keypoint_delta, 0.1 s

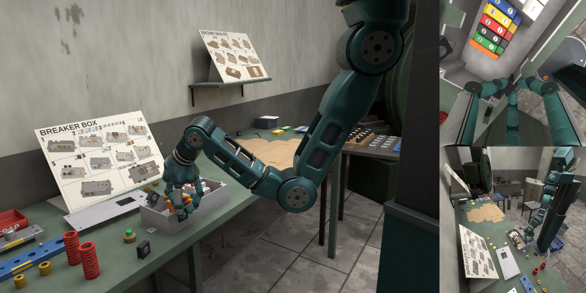R -121 377 724, -4 100 4, 81 6 -58, 17, tips 0 -19 152, 15 8 151, -13 7 151. Base. Camera 433, -1 27 96, 100 6 0

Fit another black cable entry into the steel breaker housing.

R499499500513502492490500508t500503499i498497499m500498500 B500500500
